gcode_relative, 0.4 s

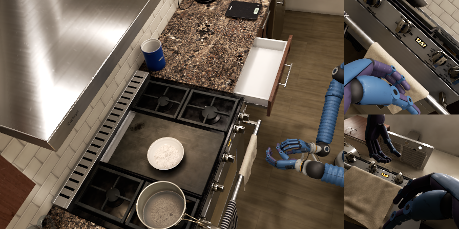R 753 -163 626, 94 -26 -22, 18 -17 97, 37, tips 15 15 144, 23 67 142, 6 67 142, -11 68 137. L 853 -123 813, -11 -96 -26, -97 4 25, 34, tips 15 -17 145, 23 -66 142, 6 -66 142, -11 -67 138. Camera 1418 565 2310, -9 -61 -79, -92 36 -17

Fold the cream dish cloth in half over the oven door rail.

T1 G91 G1 X0.0 Y0.1 Z0.0 A0.0 B0.0 C0.0 S36.9
T2 G91 G1 X-21.5 Y-28.4 Z14.2 A15.2 B-13.3 C-11.3 S34.0
